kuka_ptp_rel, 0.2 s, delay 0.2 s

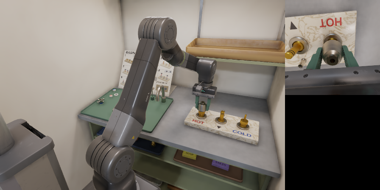R joints 5 45 70 0 65 -9, 626 -110 89, 0 0 -100, -8 100 0, 45. Torso joints 438. Camera -201 -345 609, 70 53 -47, 58 -81 -6

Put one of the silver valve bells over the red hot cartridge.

PTP_REL {A1 -0.14, A2 0.41, A3 0.90, A4 -0.49, A5 -1.83, A6 0.36}
GRIP(38.1)
